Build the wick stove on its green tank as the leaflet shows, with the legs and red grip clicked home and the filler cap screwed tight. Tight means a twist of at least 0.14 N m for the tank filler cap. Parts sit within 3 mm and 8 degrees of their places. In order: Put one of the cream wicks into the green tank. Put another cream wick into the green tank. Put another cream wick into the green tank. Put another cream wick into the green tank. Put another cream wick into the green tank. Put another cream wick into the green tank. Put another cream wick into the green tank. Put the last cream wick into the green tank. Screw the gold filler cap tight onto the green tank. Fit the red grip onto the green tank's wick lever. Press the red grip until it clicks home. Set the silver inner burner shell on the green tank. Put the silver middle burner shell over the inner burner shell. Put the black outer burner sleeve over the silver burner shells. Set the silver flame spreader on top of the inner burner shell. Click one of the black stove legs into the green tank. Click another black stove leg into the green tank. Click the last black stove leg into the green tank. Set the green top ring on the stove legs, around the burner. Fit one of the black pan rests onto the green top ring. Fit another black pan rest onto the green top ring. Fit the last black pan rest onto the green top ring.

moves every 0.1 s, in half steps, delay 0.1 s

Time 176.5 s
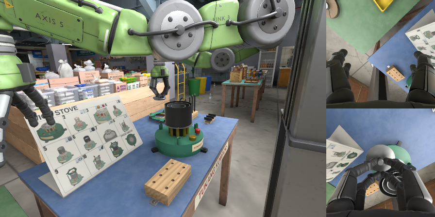C516 R496538455499600501594501535010t518487646i518513646m482506645r482495645e565497427 L431530316500600500480500598126t518583641i518418642m482418642r482583642e504486330

R590486422
R578506433
R553526455
R531536477
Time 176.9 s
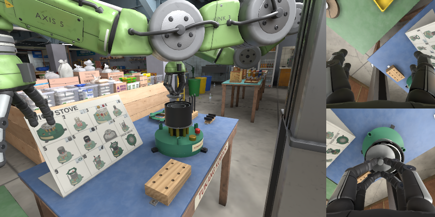C516 R514534439499600501594501535010t518487646i518513646m482506645r482495645e585496419 L431530316500600500480500598126t518583641i518418642m482418642r482583642e504486330

R513526491
R505510497
hold
hold
